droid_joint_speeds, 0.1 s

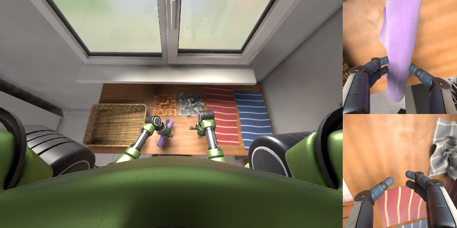R joints -5 -17 99 2 -110 5, 319 -200 101, 21 0 -98, 98 0 21, 24, tips 0 -21 146, 12 20 147, -12 20 147. L joints -25 -14 90 41 -78 82, 294 45 72, -1 0 -100, -39 -92 0, 38, tips 0 26 144, 12 -29 146, -12 -29 146. Torso joints 798. Base. Head 0 69. Camera 87 0 1027, 36 0 -93, 0 -100 0

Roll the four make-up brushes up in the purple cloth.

[0.00, 0.00, 0.00, 0.00, 0.00, 0.00, 0.80, 0.000, 0.000, 0.000, 0.000, 0.000, 0.000, 0.000, 0.000, 0.000, -0.08, -0.13, 0.10, 0.05, 0.42, 0.41, 0.82, 0.000, 0.000, 0.000, 0.000, 0.000, 0.000, 0.000, 0.000, 0.000, 0.000, 0.000, 0.000, 0.00, 0.00, 0.00]
